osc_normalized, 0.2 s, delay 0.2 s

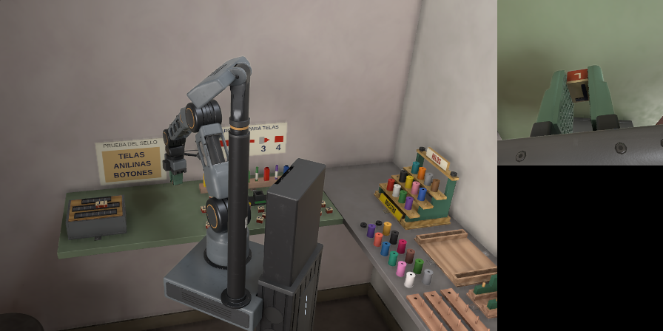R 439 -261 121, 0 0 -100, -84 54 1, 18. Base. Camera -564 1139 1095, 39 -79 -47, -89 -45 3

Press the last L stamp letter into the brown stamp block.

[0.239, 0.246, 0.001, -0.009, 0.000, 0.362, 1.00, 0.000, 0.000, 0.000]
